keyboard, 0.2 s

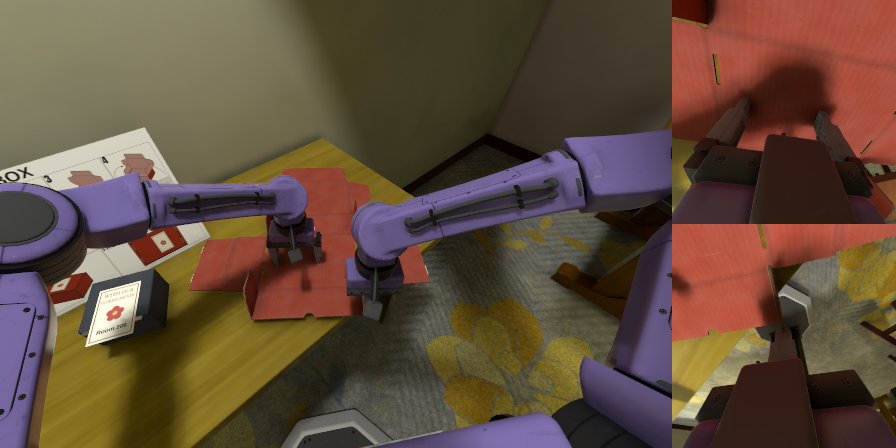R 65 504 231, 0 99 -11, 100 0 4, 0. L -98 554 383, 0 100 1, 100 0 3, 94. Base. Camera 569, 0 74 67, 100 0 0

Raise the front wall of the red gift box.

R> a2 r13 w15
